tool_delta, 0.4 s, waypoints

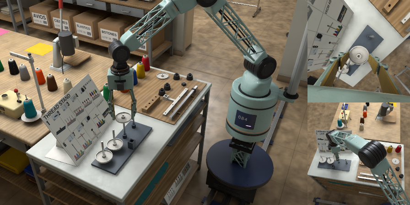R -158 984 1271, 0 100 -9, 100 0 5, 82. Camera 1155, 0 58 81, 100 0 0

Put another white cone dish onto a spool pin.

R501500508500500499491
